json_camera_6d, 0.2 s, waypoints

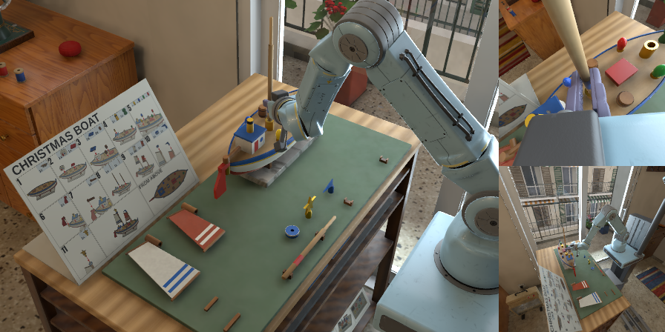R 49 -158 1506, -38 -29 88, 91 -26 31, 10. Base. Camera 1054, 0 -76 -65
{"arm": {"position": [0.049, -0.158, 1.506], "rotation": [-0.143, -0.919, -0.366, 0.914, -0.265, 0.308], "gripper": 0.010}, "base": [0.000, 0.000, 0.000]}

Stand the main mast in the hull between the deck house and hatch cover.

{"arm": {"position": [0.049, -0.154, 1.509], "rotation": [-0.143, -0.920, -0.366, 0.914, -0.265, 0.308], "gripper": 0.000}, "base": [0.000, 0.000, 0.000]}
